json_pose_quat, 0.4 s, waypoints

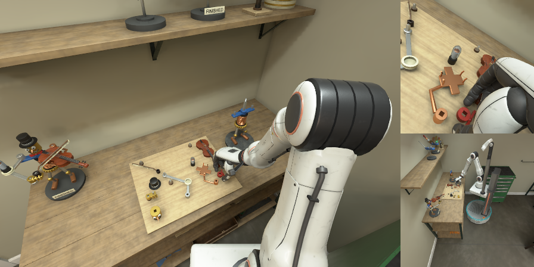R 513 56 34, -8 13 -99, 85 53 0, 22, tips 21 36 177, 21 97 178, 9 62 106, -14 57 94, -30 55 85. Base. Head 0 45. Camera 23 156 803, 71 0 -71, 0 -100 0
{"arm": {"position": [0.513, 0.056, 0.034], "rotation": [0.065, -0.482, -0.873, -0.037], "gripper": 0.022, "thumb": [0.021, 0.036, 0.177], "index": [0.021, 0.097, 0.178], "middle": [0.009, 0.062, 0.106], "ring": [-0.014, 0.057, 0.094], "little": [-0.030, 0.055, 0.085]}, "base": [0.000, 0.000, 0.000], "head": [-0.001, 0.787]}

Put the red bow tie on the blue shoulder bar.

{"arm": {"gripper": 0.012, "thumb": [0.022, 0.044, 0.177], "index": [0.022, 0.090, 0.178], "little": [-0.030, 0.055, 0.084]}}
